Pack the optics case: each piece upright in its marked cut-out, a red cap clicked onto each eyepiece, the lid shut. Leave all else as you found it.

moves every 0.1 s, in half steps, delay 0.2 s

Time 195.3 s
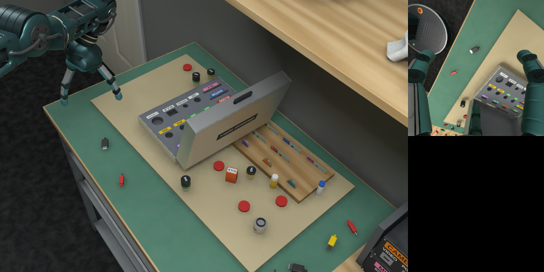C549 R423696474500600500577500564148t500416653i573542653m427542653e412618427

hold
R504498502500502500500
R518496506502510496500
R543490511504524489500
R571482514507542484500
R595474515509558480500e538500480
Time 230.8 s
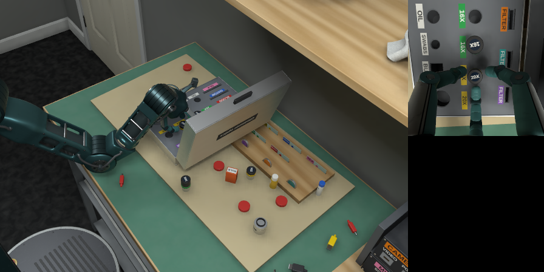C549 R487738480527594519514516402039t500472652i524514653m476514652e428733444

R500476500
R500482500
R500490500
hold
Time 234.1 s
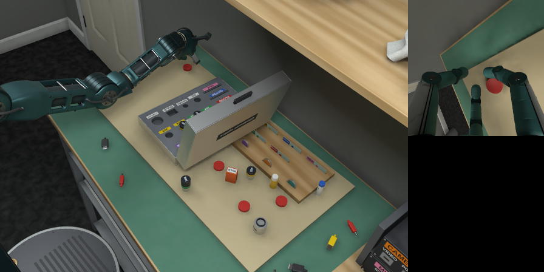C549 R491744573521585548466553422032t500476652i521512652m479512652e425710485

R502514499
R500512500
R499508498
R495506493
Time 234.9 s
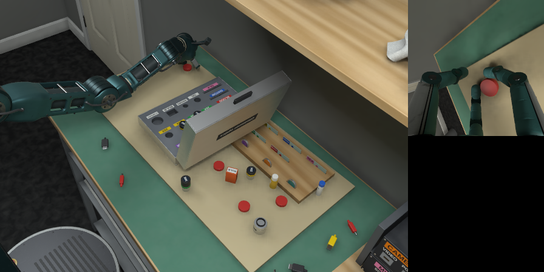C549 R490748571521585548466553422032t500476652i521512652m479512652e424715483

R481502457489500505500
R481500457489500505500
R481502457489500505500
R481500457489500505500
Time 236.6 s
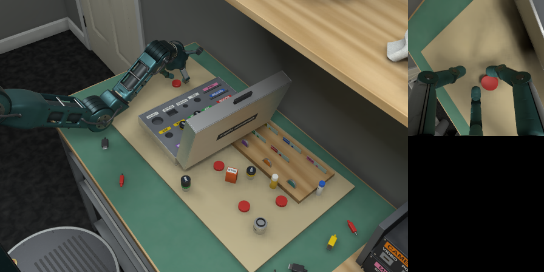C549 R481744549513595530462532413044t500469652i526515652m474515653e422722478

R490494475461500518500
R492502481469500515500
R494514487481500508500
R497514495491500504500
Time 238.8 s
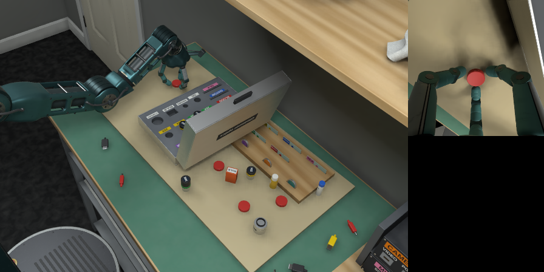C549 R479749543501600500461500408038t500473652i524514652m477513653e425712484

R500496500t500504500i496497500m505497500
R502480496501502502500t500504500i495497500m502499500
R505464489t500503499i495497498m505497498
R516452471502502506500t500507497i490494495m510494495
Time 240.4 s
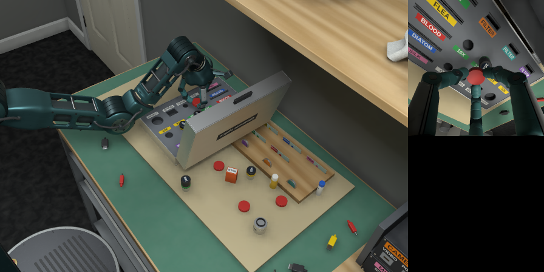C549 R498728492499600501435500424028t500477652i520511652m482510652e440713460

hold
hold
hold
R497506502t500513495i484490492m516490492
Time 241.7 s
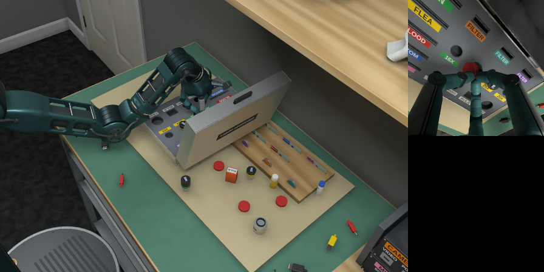C549 R498733490501600501434501425008t500484649i510506648m491505649e438717458

R501538502
R501542502m500500499
R500544500
hold
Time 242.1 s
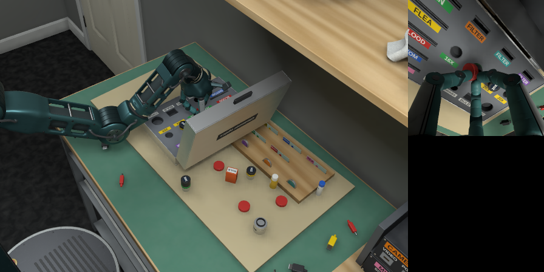C549 R498734490503600501434503425009t500484649i509505647m490506650e437718458

hold
R501532502
R500520503
R501510502
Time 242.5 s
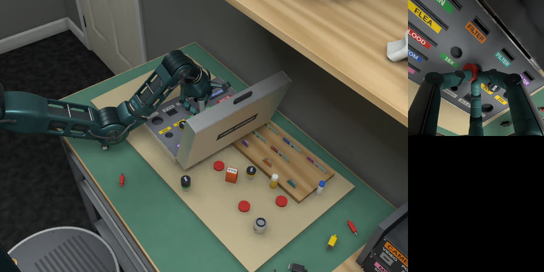C549 R498734490504600502434504425009t500483649i509505647m491505649e437718458

R500500500
R500490500
R500482500t500500501i500500501m501500501
R500484500t500501500m501499500
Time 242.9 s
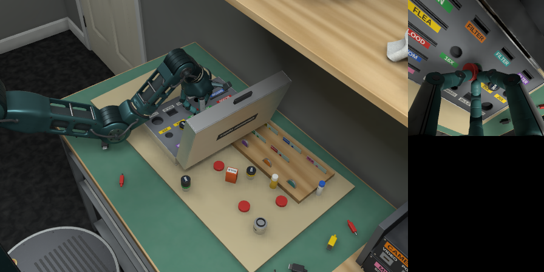C549 R498733490501600500434501425010t500483650i510506649m490505649e438717458

Rt500503499i497499499m503498499
Rt500499502i503502503m497502503
Rt500500502i501501503m498501503
Rt500501502i500500503m499501503
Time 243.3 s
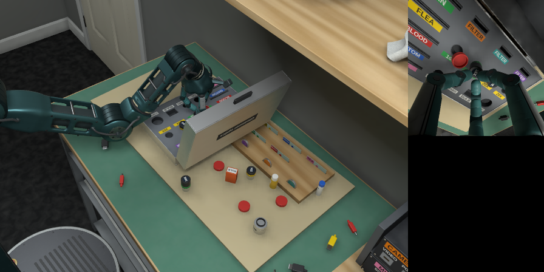C549 R498731490500600500434500425007t500485650i509505649m492505649e439716458

Rt500504501i497498501m502499501
Rt500504500i496498500m504498500
Rt500505500i495497500m504498500
Rt500505500i495497500m504498500
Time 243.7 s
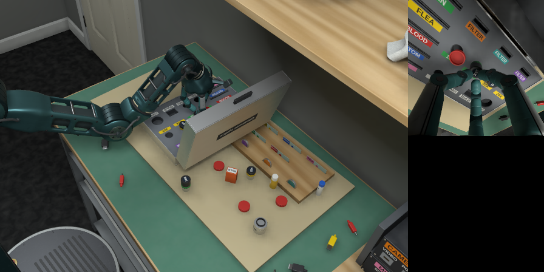C549 R498731490500600500434500425008t500486653i510506653m490506652e439716458

Rt500505500m504498500
R500496500t500505500
R500482500t500508496i488493493m511494494e500482500
R500464500t500505498i492495496m507496496e500464500
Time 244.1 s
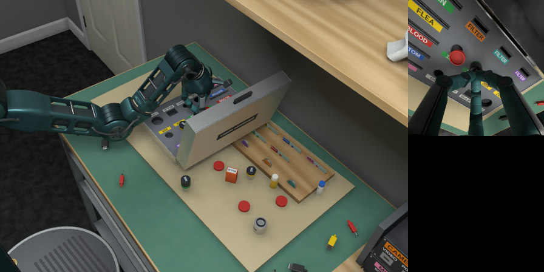C549 R498731490500600500434500425000t500491653i507504654m493504654e439715458

R500450500e500452500
R499444498t500504498e503448500
R500446500e503450500
R500454500i493496496e501454502
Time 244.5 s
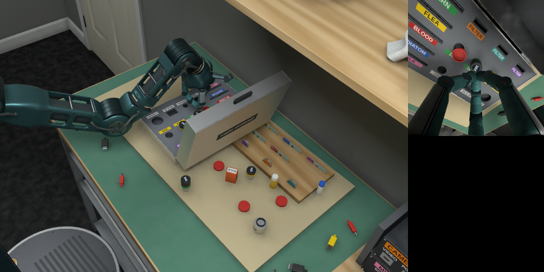C549 R498723490500600500434500425000t500492653i506504654m493504653e439707459

R500460500e500458500
R500458500e500458500
R500464500e497462500
R500480500i494496496e494476499
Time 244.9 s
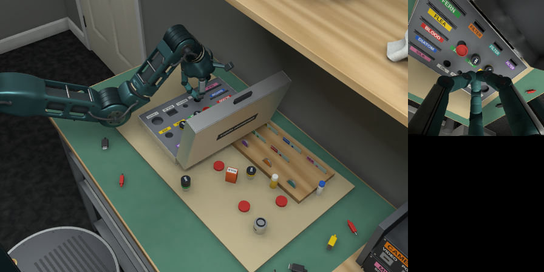C549 R498713490500600500434500425000t500492653i506504654m493504653e440697459

hold
Rm506497496
hold
hold
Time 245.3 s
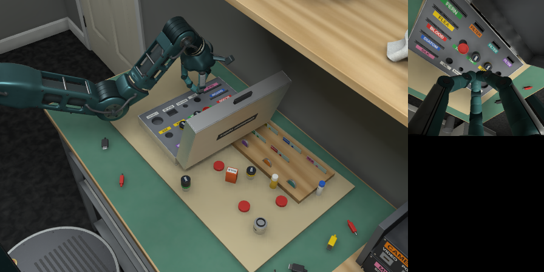C549 R498709490500600500434500425000t500492653i507504654m494504653e439694458

R501506502510500493500
R505516504518498484500t500500499i498499498m502499498
R507528503530496476500t500489500i509505499m491505500
R509534506538496471500t500481500i519511500m481511500
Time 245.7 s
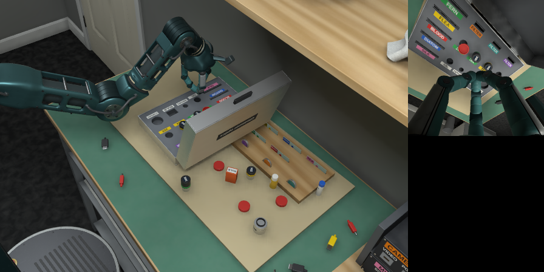C549 R498710490503600504434505425000t500492653i507504654m493504653e437698456

R509540506543496464500t500480500i520512500m480511500
R509544509547496462500i514508500
R509544509548498461500
R509542509545500460500m498501500
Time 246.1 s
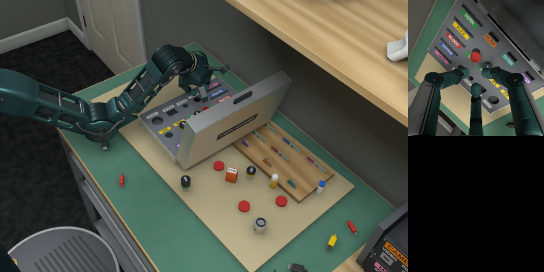C549 R501717492524592531442539429038t500472653i524514653m476514653e425714447

R506538508542500463500
R505536507538502468500
R505530504531504475500i499500500m501500500
R504524502523504481500
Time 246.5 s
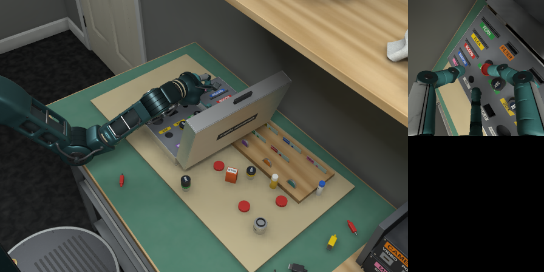C549 R503725495546569556457573446046t500469653i527516653m473516652e409726440

R502524503515502487500
R501526502508502494500
R500518503
hold
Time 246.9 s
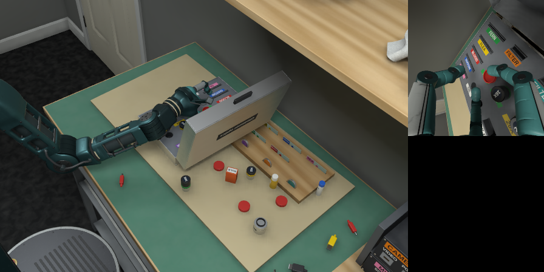C549 R504730495554554564465584459045t500469653i527516653m473515652e403729439

R498500501
hold
hold
hold
Rt500510503
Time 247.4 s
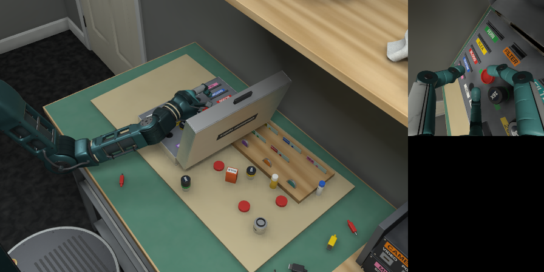C549 R504731495555553564465585459045t500469653i527515653m473515652e402729439

Rt500521495
Rt500529485
Rt500529481
Rt500525480
Rt500519483
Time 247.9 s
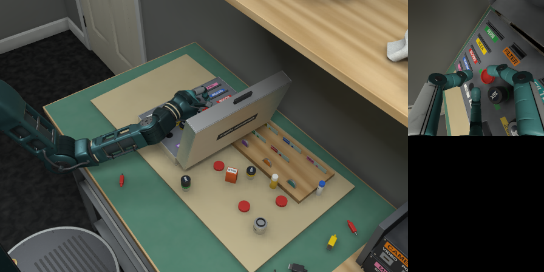C549 R504731495555553564465584459028t500495644i527515653m473515652e402729439

Rt500516484
Rt500514481
Rt500511483
Rt500506489
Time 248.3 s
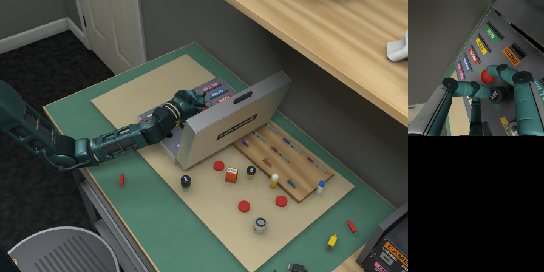C549 R504731495555553564465584459039t500521621i527515653m473515652e403729439

Rt500501494
Rt500499497
Rt500498501
R503506500502500499500t500498500
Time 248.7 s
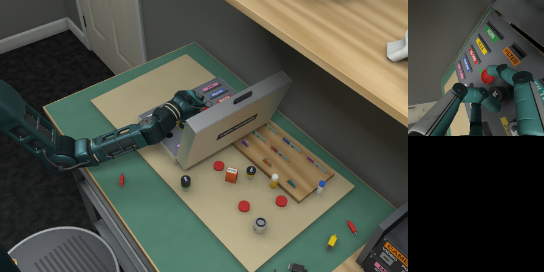C549 R504731495555553564465584459044t500529606i527515653m473515652e403729439

R506512501
R506514505t500500498
R507512507t500500498
R506512508t500500498
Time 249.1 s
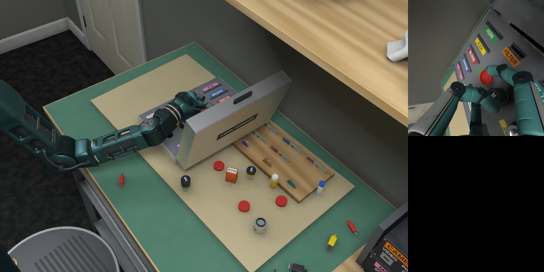C549 R505733496555553565466585460043t500527605i527515653m473515652e403729439

R507512507t500500498
R506514508t500501497
R506518508t500500497
R505518507t500500498
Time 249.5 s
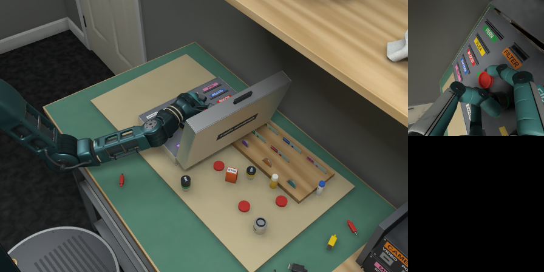C549 R506735497555553565466585460043t500527600i527515653m473515652e404728440

hold
Rt500501505
Rt500502505
Rt500503504
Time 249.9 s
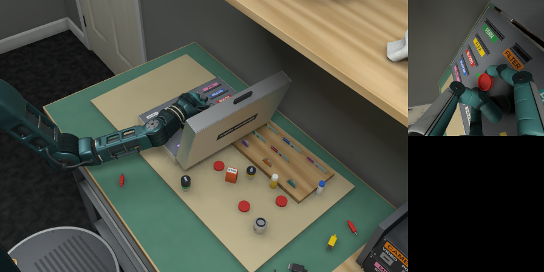C549 R507736498555553564465585459042t500526595i527515653m473515652e405728440

hold
Rt500503503
Rt500503504
hold
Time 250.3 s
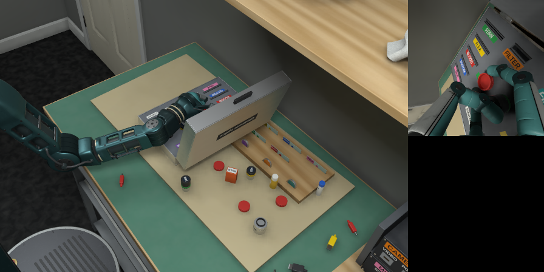C549 R507736498555554564465584459044t500529594i527515653m473515652e405728440

Rt500501507
Rt500498511
R498510501498500501500
R501502504493500505500t500497511
R505500507490498510500t500497511
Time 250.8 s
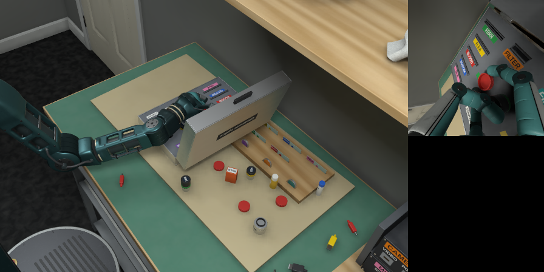C549 R506736498555555564465584459044t500529596i527515653m473515652e405728440

R506502508486498512500t500498510
R505506507486500512500t500500507
R502508503490502510500t500503503
R501508502493500505500t500504501
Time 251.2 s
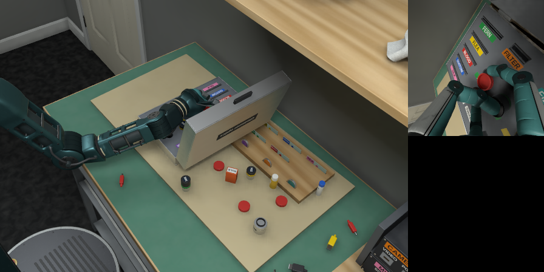C549 R507736498550564558458576451042t500527605i527515653m473515652e408726441

R498508501497500502500t500504499
Rt500504499
Rt500502501
Rt500500505
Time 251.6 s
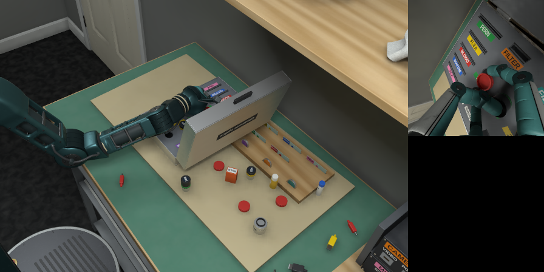C549 R507737499548568556456574448045t500531603i527515653m473515652e409725442

Rt500497509
Rt500496511
R500510500t500496507
R501514502t500497503
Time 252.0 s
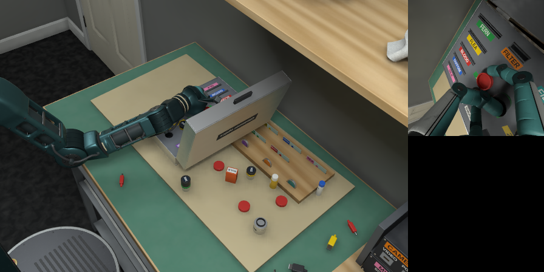C549 R507736498548568556456573448045t500530605i527515653m473515652e409725442

R502516503t500496502
R501516502t500498502
Rt500500505
Rt500502504
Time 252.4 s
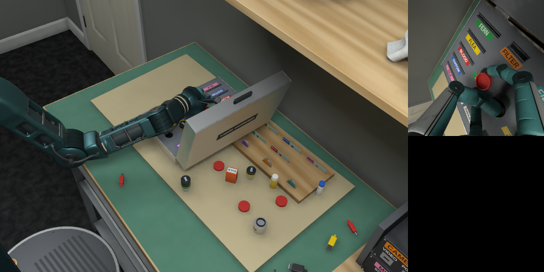C549 R507738499548568556456573448042t500527602i527515653m473515652e409725442

Rt500504501
Rt500504501
R500514500t500504501
Rt500503503
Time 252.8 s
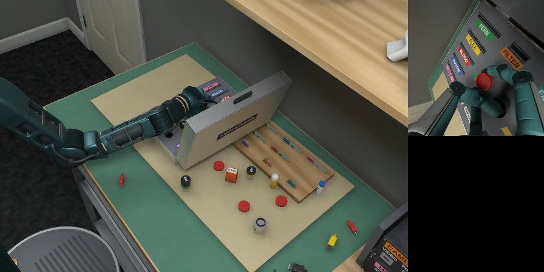C549 R507737499548568556456573448044t500529601i527515653m473515652e409725442

Rt500501506
R497514500t500498509
Rt500496512
R497516500500500500500
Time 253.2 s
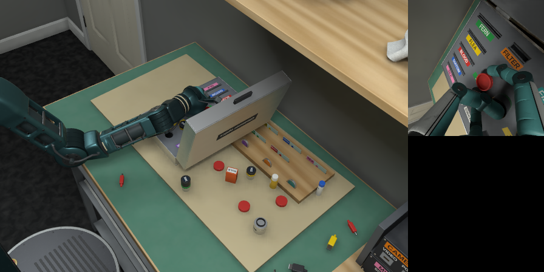C549 R507737499548568555456573448045t500531600i527515653m473515652e410725442

R499516498498500501500t500496511
R500518500497500502500t500496510
hold
Rt500498509
